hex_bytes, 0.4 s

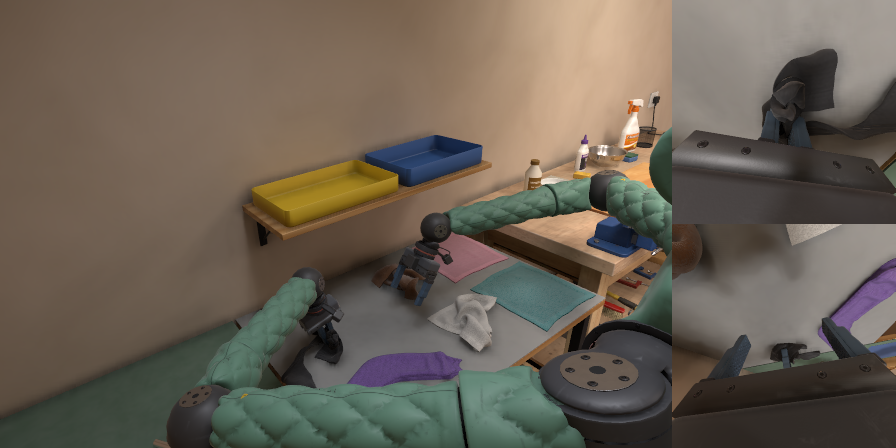R 159 752 1076, -43 87 -25, 50 0 -87, 100. L -74 829 984, 19 97 13, -82 23 -53, 12. Camera 856, -3 43 90, 100 6 0

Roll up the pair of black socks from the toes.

8047FE80080180080216880281B80F71280DB00F0B
